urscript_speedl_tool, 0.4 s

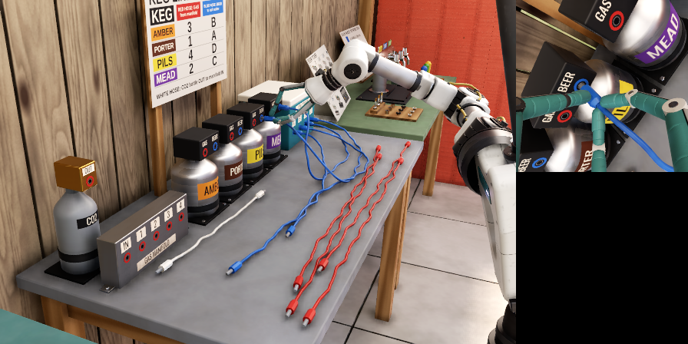R 58 457 1556, -70 64 34, 57 77 -28, 12, tips 0 -21 199, 7 1 195, -9 0 196. Base. Camera 643, 0 37 93, 100 0 0

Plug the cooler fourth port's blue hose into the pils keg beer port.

speedl(in_tool([-0.002, -0.040, 0.034, 0.29, -0.03, -0.02]), a=5)
rq_move(228)
set_thumb([0.000, 0.000, 0.000])
set_index([-0.001, -0.004, -0.004])
set_middle([0.000, 0.000, 0.000])
set_base([0.000, 0.000, 0.000])
